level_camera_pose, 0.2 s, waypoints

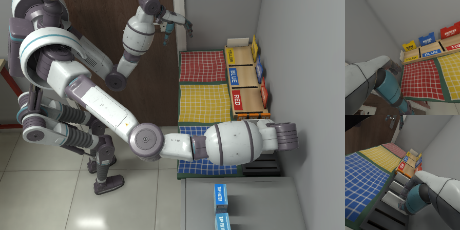R 281 1024 645, 0 100 0, 4 0 100, 0, tips 21 47 152, 30 67 154, 6 67 154. L -46 923 1239, 0 100 0, -91 0 -41, 119, tips 21 14 152, 30 -130 154, 6 -130 154. Base. Camera 1125, -6 78 62, 100 8 0
R570756411500600500504500600000t500500500i500500500m500500500 L488731560500600500409500459119t500500500i500500500m500500500 B500500500

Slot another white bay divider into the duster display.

R570755411t501514495i500491496m500495498
